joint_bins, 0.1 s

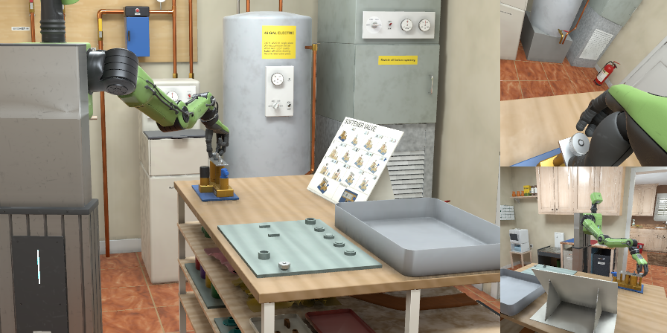R joints 56 18 42 -64 22, 731 -384 955, 3 4 -100, 84 -54 0, 35, tips 15 22 124, 24 72 125, 7 72 125, -10 40 66. Torso joints 743. Base. Camera -1938 -566 1401, 98 2 -18, 2 -100 0

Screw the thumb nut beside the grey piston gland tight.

130 127 124 132 106 80 128 131 128 128 124 128 128 124 127 128 128 128 128 128 128 128
